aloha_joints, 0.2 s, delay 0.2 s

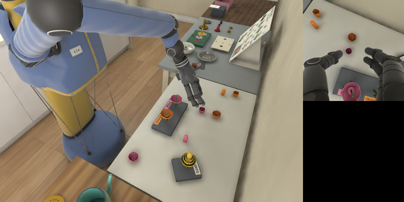R joints 126 18 -120 110 -61 -7 -106, 836 -3 108, 55 2 -84, 24 -96 13, 62, tips 0 -43 177, 15 42 178, -15 42 178. Torso joints 529. Base. Camera 939 -704 749, -32 63 -70, 89 46 0
[2.204, 0.320, -2.097, 1.928, -1.058, -0.125, -1.857, 0.41, 0.000, -0.043, 0.177, 0.015, 0.042, 0.178, -0.015, 0.042, 0.178, 0.529, 0.000, 0.000, 0.000]

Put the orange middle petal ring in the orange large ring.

[2.124, 0.331, -2.126, 1.772, -0.893, -0.106, -2.188, 0.41, 0.000, -0.043, 0.176, 0.015, 0.042, 0.178, -0.015, 0.042, 0.178, 0.529, 0.000, 0.000, 0.000]
